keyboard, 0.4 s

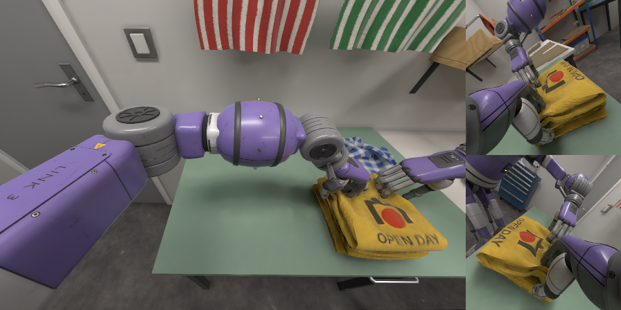R 427 359 215, -9 100 1, -99 -9 10, 46, tips 15 16 125, 21 77 125, 4 76 125, -12 75 122. L 272 359 216, 9 100 0, -99 9 -8, 47, tips 15 -17 124, 21 -81 124, 4 -76 125, -13 -77 121. Base. Head 0 45. Camera 1249, 0 71 71, 100 0 0

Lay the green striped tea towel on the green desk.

R> d5 r1 x1 L> a5 x3 index 0 3 0
